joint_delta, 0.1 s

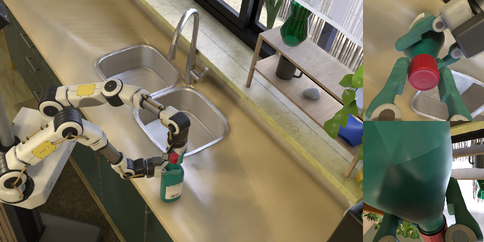R joints -37 47 -12 104 7 -57 6, 603 77 1112, 92 38 -3, -38 92 1, 50. L joints 15 68 80 47 113 -98 -88, 594 75 1163, -1 0 -100, -87 49 1, 35. Torso joints 759. Camera 739 -947 2468, -9 68 -73, 97 22 8

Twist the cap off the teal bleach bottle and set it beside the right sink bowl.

R497499499500501505493490 L496490478500519508803490
